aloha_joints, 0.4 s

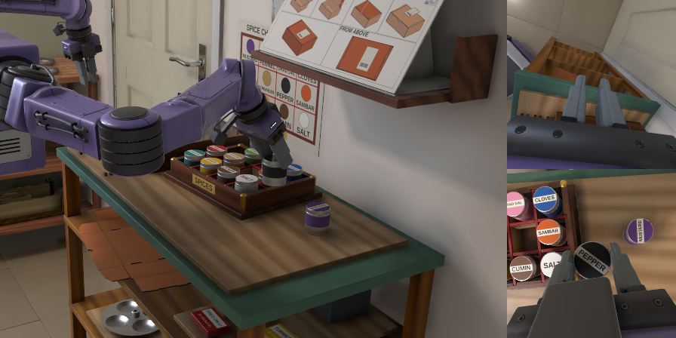R joints 73 86 112 117 -82 -79 52, 532 -381 995, 54 3 -84, 7 -100 0, 49. L joints 155 74 28 113 -56 -95 -25, 479 395 1004, 19 7 -98, 98 8 20, 18. Torso joints 728. Base. Camera -349 -1414 1466, 59 73 -35, 79 -61 5
[2.712, 1.285, 0.494, 1.966, -0.978, -1.654, -0.445, 0.19, 1.269, 1.498, 1.962, 2.039, -1.434, -1.371, 0.903, 0.52, 0.728, 0.000, 0.000, 0.000]

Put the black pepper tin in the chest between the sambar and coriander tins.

[2.716, 1.285, 0.495, 1.965, -0.973, -1.659, -0.444, 0.19, 1.247, 1.160, 2.031, 1.842, -1.252, -1.398, 0.387, 0.43, 0.726, 0.000, 0.000, 0.000]
